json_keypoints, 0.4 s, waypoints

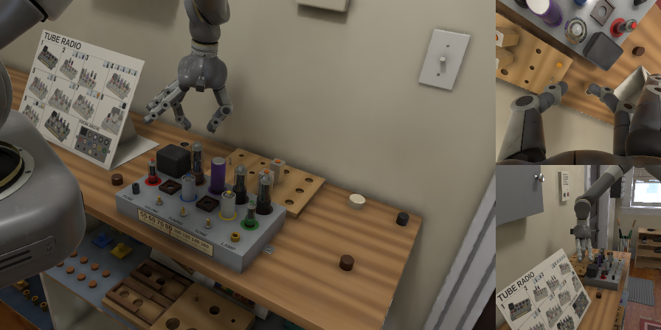R 567 301 161, -2 7 -100, -76 65 6, 37, tips 0 -31 176, 30 120 161, 0 29 178, -30 124 157. Base. Camera 53 -463 610, 57 63 -52, 77 -63 7
{"arm": {"points": [569.5, 293.4, 281.0, 589.2, 283.0, 159.6, 545.7, 319.9, 162.9], "thumb": [0.0, -31.4, 175.6], "index": [30.3, 120.1, 161.2], "middle": [0.0, 29.1, 177.6], "ring": [-30.3, 124.4, 157.2]}, "base": [0.0, 0.0, 0.000]}

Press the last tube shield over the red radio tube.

{"arm": {"points": [589.9, 373.7, 231.1, 607.5, 361.1, 109.7, 562.1, 394.5, 112.8], "thumb": [0.0, -30.7, 175.9], "index": [30.3, 124.6, 156.6], "middle": [0.0, 28.3, 177.8], "ring": [-30.3, 124.0, 157.7]}, "base": [0.4, 0.0, 0.000]}
